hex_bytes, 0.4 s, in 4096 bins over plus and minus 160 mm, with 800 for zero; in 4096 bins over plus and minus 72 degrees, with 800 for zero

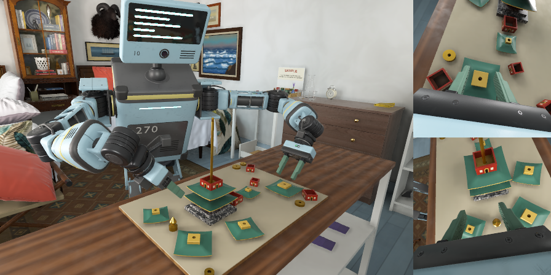R -93 352 661, 49 75 45, 68 0 -74, 65. L 301 397 873, -50 74 -44, -67 -1 75, 49. Base. Camera 477, 1 29 96, 100 -2 0

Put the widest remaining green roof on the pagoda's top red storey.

8008008008008008006867D28098328008008008D6800800800
